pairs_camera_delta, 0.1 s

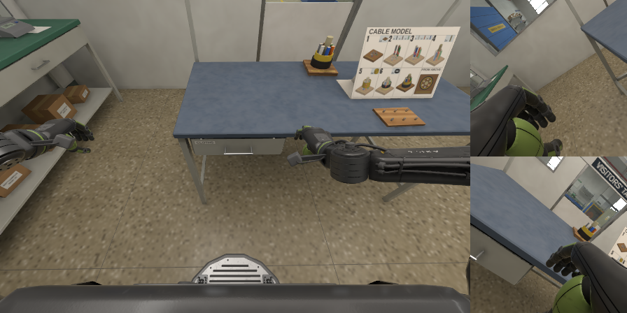R 214 -24 567, -1 31 95, 0 -95 31, 71, tips 15 4 125, 21 90 125, 4 90 125, -13 91 122, -27 89 109. L -457 -40 531, -5 35 94, 16 93 -34, 25, tips 15 -27 124, 21 -67 125, 4 -67 125, -13 -68 121, -27 -70 109. Base. Head 0 52. Camera 1312, 0 -62 -79

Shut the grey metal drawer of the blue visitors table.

R: position x=+4 y=+0 z=-3 rotation rx=-0.2 ry=+0.2 rz=-0.1 grip=+1 thumb thumb_x=+0 thumb_y=+0 thumb_z=+0 index index_x=+0 index_y=-1 index_z=+0 middle middle_x=+0 middle_y=+0 middle_z=+0 ring ring_x=+0 ring_y=+0 ring_z=+0 little little_x=-1 little_y=+3 little_z=-1 | L: position x=+0 y=+0 z=+0 thumb thumb_x=+0 thumb_y=+0 thumb_z=+0 middle middle_x=+0 middle_y=+0 middle_z=+0 ring ring_x=+0 ring_y=+1 ring_z=+0 little little_x=+0 little_y=-1 little_z=+0 | base forward=+0 left=+0 turn_left=+0.0 | head pan=+0.0 tilt=-0.1
